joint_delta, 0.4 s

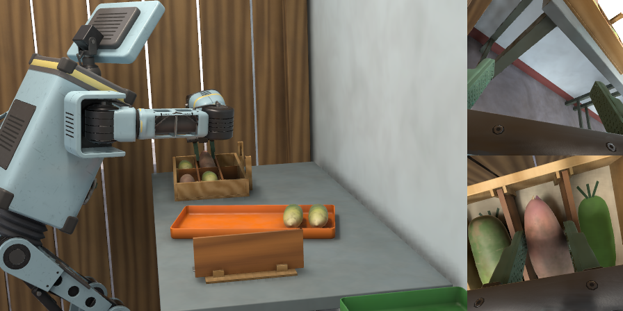R joints 116 16 -85 95 -103 77 16, 539 27 68, 20 25 -95, 88 -47 7, 43. L joints -39 0 34 143 -68 56 -59, 200 264 -6, 77 -58 -27, -36 -75 56, 110. Torso joints 342. Base. Camera -596 -2115 585, 49 84 -21, 86 -51 -5

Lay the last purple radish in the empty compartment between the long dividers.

R487499506478521495480490 B500500500
